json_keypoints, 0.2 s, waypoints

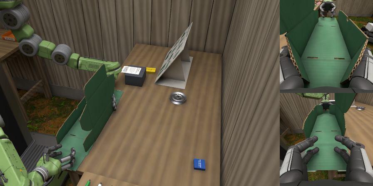R 527 -289 822, 8 94 -34, 100 -8 0, 44, tips 18 -30 146, 18 30 146, -18 30 146, -18 -30 147. L 556 51 806, -6 -92 -38, -100 7 0, 126, tips 19 83 140, 18 -84 139, -18 -83 140, -18 83 140. Base. Camera 973 -842 1640, -17 77 -61, 98 21 0
{"right": {"points": [518.2, -401.2, 862.8, 495.6, -286.2, 821.8, 559.2, -291.5, 821.5], "thumb": [18.2, -29.6, 146.3], "index": [18.4, 30.2, 146.2], "middle": [-18.4, 29.9, 146.5], "ring": [-18.4, -29.8, 146.6]}, "left": {"points": [562.8, 161.7, 851.0, 482.7, 55.6, 805.8, 628.5, 46.0, 806.0], "thumb": [18.5, 82.8, 140.1], "index": [18.4, -84.1, 138.7], "middle": [-18.4, -83.2, 139.9], "ring": [-18.4, 82.8, 140.3]}, "base": [0.0, 0.0, 0.000]}

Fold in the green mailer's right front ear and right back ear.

{"right": {"points": [518.5, -400.5, 861.6, 495.9, -285.5, 820.7, 559.6, -290.8, 820.4], "thumb": [18.2, -29.7, 146.3], "index": [18.4, 30.4, 146.2], "middle": [-18.4, 30.5, 146.4], "ring": [-18.4, -30.4, 146.6]}, "left": {"points": [562.9, 161.5, 850.4, 482.7, 55.3, 805.4, 628.3, 45.6, 805.6], "thumb": [18.5, 81.3, 140.8], "index": [18.4, -81.2, 140.2], "middle": [-18.4, -64.4, 146.9], "ring": [-18.4, 63.9, 147.1]}}
